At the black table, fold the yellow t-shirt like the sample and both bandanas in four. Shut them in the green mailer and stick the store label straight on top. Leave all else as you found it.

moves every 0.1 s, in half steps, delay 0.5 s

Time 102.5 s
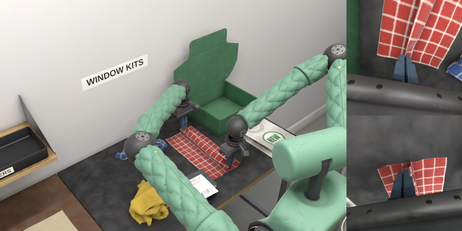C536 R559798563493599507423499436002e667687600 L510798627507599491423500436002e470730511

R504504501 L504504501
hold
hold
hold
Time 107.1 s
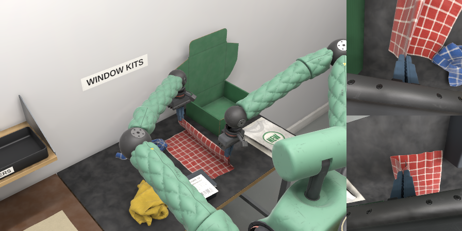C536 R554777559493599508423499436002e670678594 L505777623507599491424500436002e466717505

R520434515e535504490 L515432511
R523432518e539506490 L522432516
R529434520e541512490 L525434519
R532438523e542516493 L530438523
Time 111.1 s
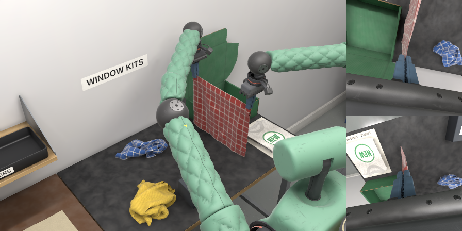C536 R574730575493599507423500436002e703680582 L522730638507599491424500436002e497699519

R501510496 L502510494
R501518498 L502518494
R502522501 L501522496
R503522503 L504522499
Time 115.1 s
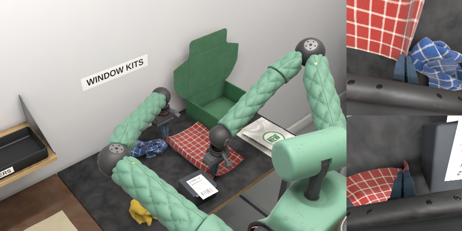C536 R537797544493599508423500436002e634680598 L485797606507599491424500435002e447726489

hold
hold
hold
hold
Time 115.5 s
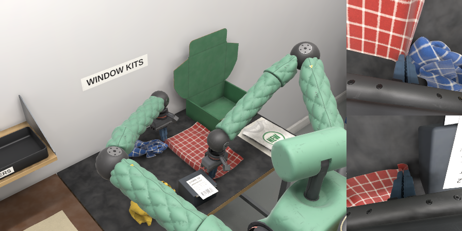C536 R537799543493599508423500436002e633684600 L484799605507599491424500435002e446727488

hold
R499498497
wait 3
R501496498500500500510 L499496496500500500508
R501496498500500500509
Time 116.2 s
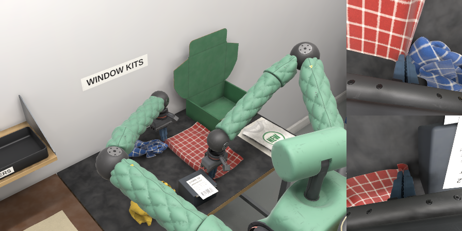C536 R536799543493599507423500436002e633684600 L484799605507599491424500436002e446727488

hold
hold
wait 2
R501494496502500501518 L501494498500500500519
R501488496 L502488501
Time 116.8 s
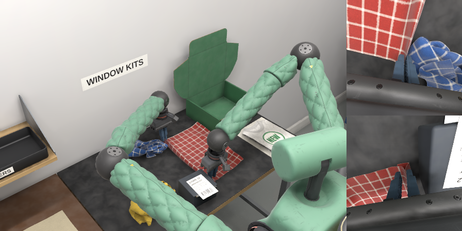C536 R536799543493600507423499436011e633684600 L484799605507599491424500436010e446727488

R504476501500500500532 L506476502500500500513
R510464508 L513464506
R519466513500500500511 L519464513502500501511
R524476516 L523476518
R527490521501500498511e541518511 L527490521500500500511
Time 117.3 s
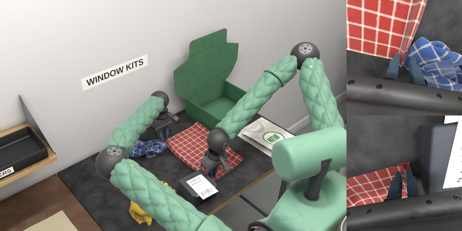C536 R536798543493599508423500436012e633684600 L484798605507599491424500436029e447727489

R530494529 L532496525
R537496533500500500510 L538496532500500500510e541506543
R542494537 L543494535
R541494535500500500506 L544492533500500500506
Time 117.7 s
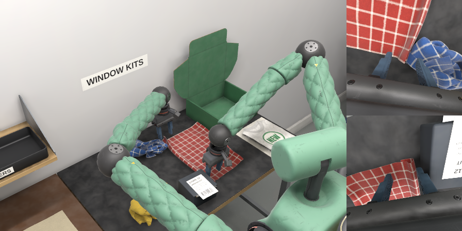C536 R540792546493599508423499436053e641681599 L487792608507599491424500436053e449725491

R534496530e551524506 L537496527
R523498518e532522506 L522498518
R510498508e511512504 L510498508
Re499508504
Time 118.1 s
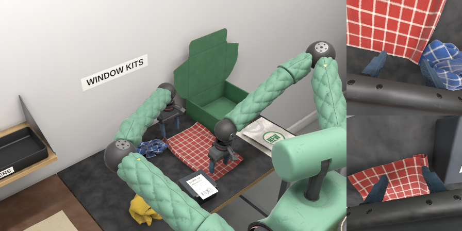C536 R546792552493599507423499436074e654684600 L494792614507599491423500436074e456724498

hold
hold
R503504499500500500497 L506504500502500501497
R506514502499500497493 L509514505503500503493
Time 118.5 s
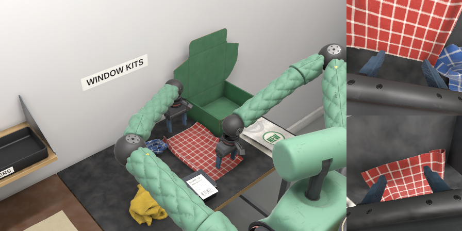C536 R553792558493600507423499436080e662687600 L501792619507599490424499436080e461725503

R509526505497500497500 L510526508507500504500
R509532505497500495492 L510530508509500505495
R508536503497500495500e489530515 L507534504507500504500
R504532501 L506532502
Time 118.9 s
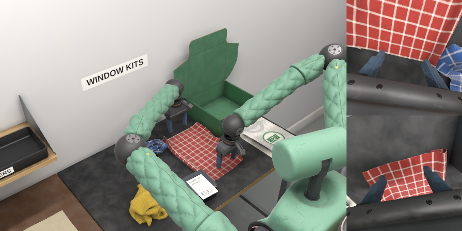C536 R553792558493600507423500436080e662687600 L501792620507599491424500436080e461725503

R503526499 L503526499
R501516498500500500500 L503516497502500501500e511514512
R499508497 L501506496e511510512
hold
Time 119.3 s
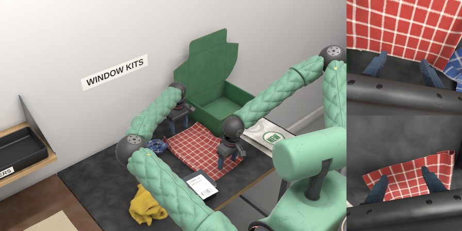C536 R555799559496600505423501436072e661690602 L503799622504600496424500436071e461728504

L499498497
L499498497
hold
hold
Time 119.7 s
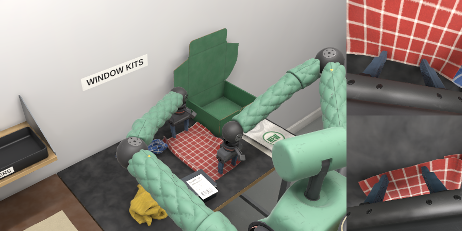C536 R555803560497600505423500436072e660693603 L503803622504600496424500436071e461729504

R501498496 L501498496
R501500496 L501500496
R501502498500500500494 L499504497500500500494
L499504497
R499498497 L501506498
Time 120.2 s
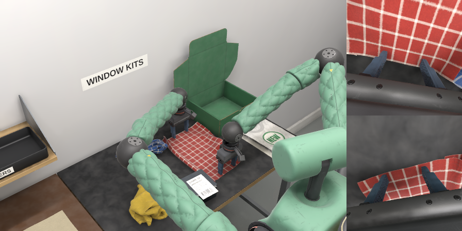C536 R555803560497600505423500436072e660693603 L503803622504600497424501436071e461729504

L501504496
L501504496
hold
hold
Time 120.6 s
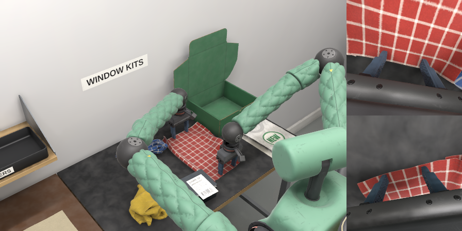C536 R555804560497600504423500436072e660693603 L503805622504600496424500436066e461730504

hold
R501498498500500500494 L501504496500500500492
hold
R501500498
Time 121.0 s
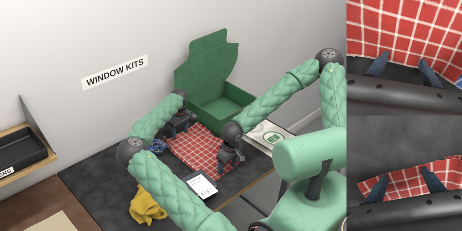C536 R555804559497600504423500436066e659693603 L503805622503600497424500436065e461730504

R499502497
R499502497
R499502497
R499502497500500500492 L499502497498500499495
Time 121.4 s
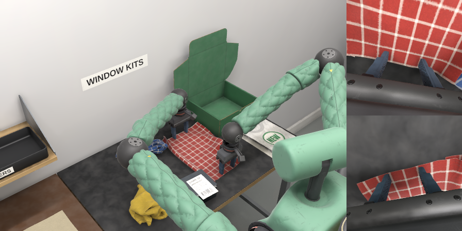C536 R555804560497600504423500436060e660693603 L503805622503600497424500436058e462730504

R501504498
L501504498501500498500
R501502498
R499502497502500501494 L499504496500500500493
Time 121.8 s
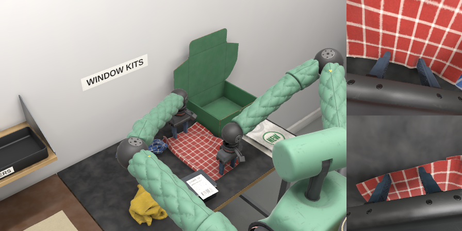C536 R555805559497600504423500436060e659693603 L503805622503600497424500436058e461730504

hold
hold
R501504498
R501502498500500500494 L501502498500500500494
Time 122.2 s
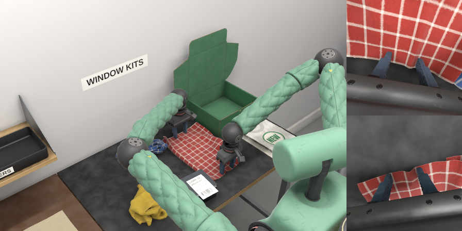C536 R555805559497600504423500436053e659693604 L503805622503600497424501436053e461731504

hold
hold
L499504496
R501502498500500500494 L499504496501500498494
hold
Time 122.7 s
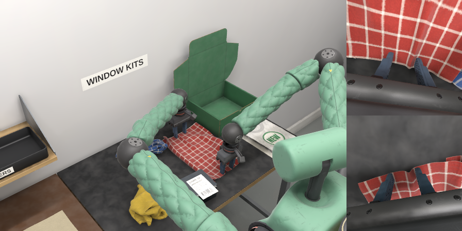C536 R555805559496600505423500436041e659693603 L503805622503600497424500436040e462731504

R499504497
L501502498
R501502498500500500494 L501502498500500500494
L501504496
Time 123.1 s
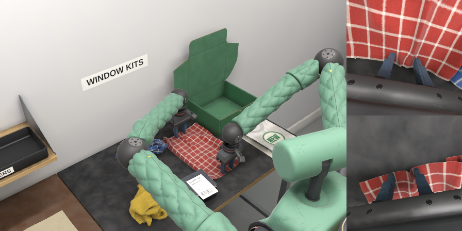C536 R555805560496600504423500436035e659693603 L503805622503600497424501436034e461731504

hold
hold
R499502497502500501493 L501502496498500499494
R499504497
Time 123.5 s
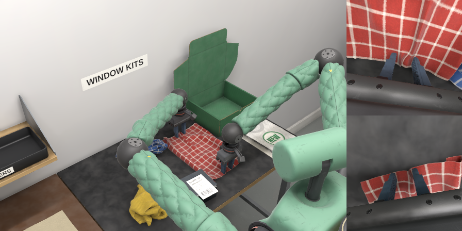C536 R555805560497600504423500436029e659693603 L503805622503600497424500436028e462731504

hold
R501502498 L499504497
R501502498500500500495 L499504497501500498494
hold
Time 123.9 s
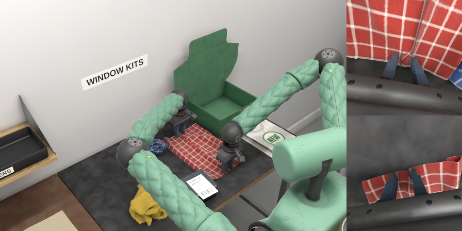C536 R555805560497600504423500436022e659693603 L503805622503600497424500436022e462731504

L501504496500500500500
hold
R501504498500500500493 L501502496500500500494
hold
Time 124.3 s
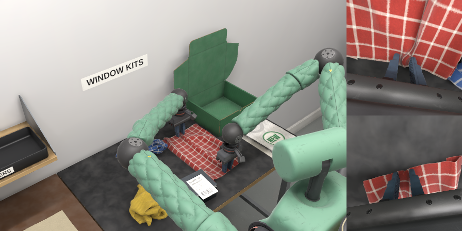C536 R555805560496600505424500436018e659693603 L503805622503600497424500436017e462731504

hold
R499502497 L501504496
R499502497500500500495 L501504496500500500495
R499502497500500500495 L501504496500500500495
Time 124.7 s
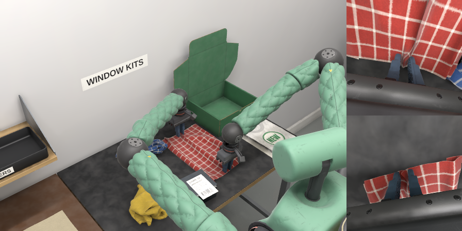C536 R555805560496600504424500435011e659693603 L503805622503600497424500435011e461731504

R501502498
R501504498
hold
R501502498
hold
